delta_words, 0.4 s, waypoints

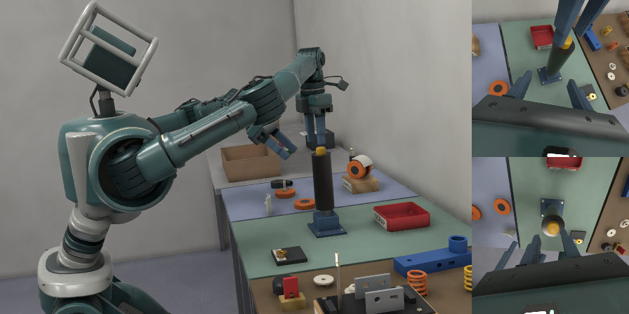R 185 280 1398, 0 100 0, 40 0 -92, 40. L 113 317 1443, 67 70 -25, -35 0 -94, 70. Base. Camera 539, -2 21 98, 99 11 0

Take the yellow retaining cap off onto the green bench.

R right 10 down 22 near 4 tipaway 0 L right 0 tipaway 0 B500500500
